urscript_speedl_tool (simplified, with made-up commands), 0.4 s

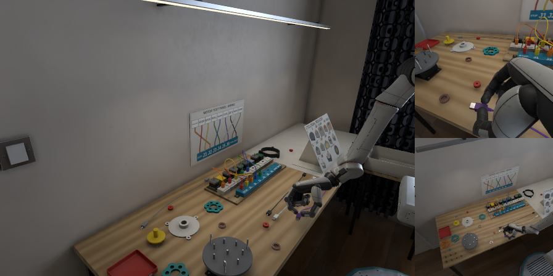R 375 650 848, -36 77 -53, -83 0 56, 2, tips 25 49 155, 26 80 157, 10 64 89, -14 61 80, -31 59 72. Base. Camera 717, 0 35 94, 100 -1 0

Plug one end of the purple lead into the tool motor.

speedl(in_tool([0.044, 0.016, -0.121, 0.22, -0.03, -0.31]), a=5)
rq_move(254)
set_thumb([-0.001, 0.007, -0.004])
set_index([-0.001, -0.006, -0.005])
set_middle([0.000, 0.000, 0.000])
set_ring([0.000, 0.000, 0.000])
set_little([0.000, 0.000, 0.000])
set_base([0.000, 0.000, 0.000])
